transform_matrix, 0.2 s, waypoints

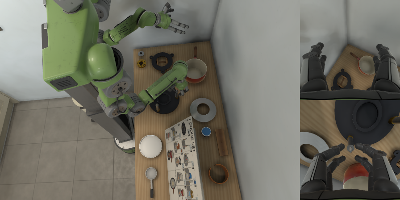R 387 -75 865, 0 0 -100, -48 88 0, 25, tips 18 -20 147, 18 21 146, -18 20 146, -18 -20 146. L 458 200 1162, 79 21 -58, 26 -96 0, 126, tips 18 74 147, 18 -74 147, -18 -74 147, -18 74 147. Base. Camera 202 -607 2040, -1 40 -91, 96 -24 -11
right matrix: -0.878 -0.478 0.001 0.387 -0.478 0.878 0.000 -0.075 -0.001 0.000 -1.000 0.865; gripper: 0.025; thumb: 0.018 -0.020 0.147; index: 0.018 0.021 0.146; middle: -0.018 0.020 0.146; ring: -0.018 -0.020 0.146
left matrix: 0.555 0.262 0.789 0.458 0.154 -0.965 0.213 0.200 0.818 0.003 -0.576 1.162; gripper: 0.126; thumb: 0.018 0.074 0.147; index: 0.018 -0.074 0.147; middle: -0.018 -0.074 0.147; ring: -0.018 0.074 0.147
base: 0.000 0.000 0.000

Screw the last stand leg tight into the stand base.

right matrix: -0.536 -0.844 0.000 0.381 -0.844 0.536 0.001 -0.069 -0.001 0.000 -1.000 0.864; gripper: 0.026; thumb: 0.018 -0.022 0.146; middle: -0.018 0.020 0.147
left matrix: 0.552 0.257 0.793 0.458 0.153 -0.966 0.207 0.201 0.820 0.007 -0.573 1.162
base: -0.001 0.000 0.000
